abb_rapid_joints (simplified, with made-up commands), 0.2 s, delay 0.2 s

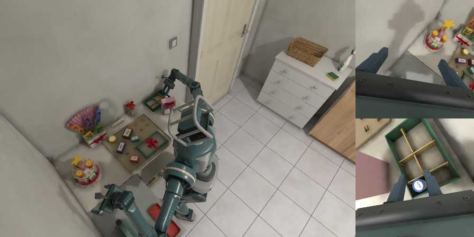R joints 72 68 -86 35 -46 84 -87, 468 -578 89, 28 54 -79, 75 -64 -17, 40. L joints -14 80 72 116 -92 101 18, 354 481 435, 74 4 -67, 5 -100 0, 110. Torso joints 384. Base. Camera -77 654 1494, 19 -57 -80, -94 -34 2
T_ROB_R: MoveAbsJ [72.1,68.0,-86.5,34.7,-45.6,83.7,-87.0], v10, fine, tool0;
T_ROB_R: g_MoveTo 39.8;
T_ROB_L: MoveAbsJ [-14.1,80.0,71.8,115.6,-92.1,101.3,18.0], v10, fine, tool0;
T_ROB_L: g_MoveTo 110.0;
Set_torso [384.1];
Set_base [0.0,0.0,0.0];

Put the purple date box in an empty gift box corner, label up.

T_ROB_R: MoveAbsJ [78.7,67.9,-86.0,51.2,-51.5,77.4,-70.2], v400, fine, tool0;
T_ROB_R: g_MoveTo 57.5;
Set_base [-0.1,-0.2,0.0];
